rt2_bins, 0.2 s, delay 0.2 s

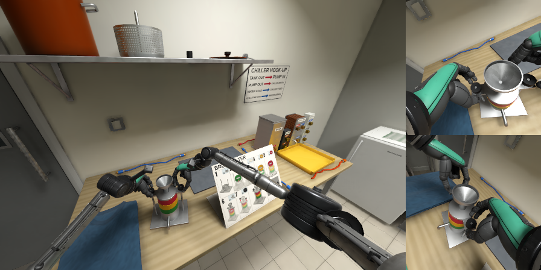R 543 37 190, -24 23 -94, 64 77 2, 35, tips 15 22 124, 24 71 125, 6 72 125, -10 40 66, -22 39 59. L 535 171 189, 11 -33 -94, -96 -29 -1, 34, tips 15 -22 124, 23 -71 125, 6 -71 126, -10 -40 66, -22 -39 60. Base. Camera 92 -11 683, 88 -11 -46, -12 -99 0

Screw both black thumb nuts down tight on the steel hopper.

0 128 128 128 128 128 128 233 129 139 124 127 124 127 128 124 126 128 128 126 129 128 127 128 128 128 128 128 127 229 128 132 128 128 127 128 128 130 128 128 128 128 128 128 128 128 128 128
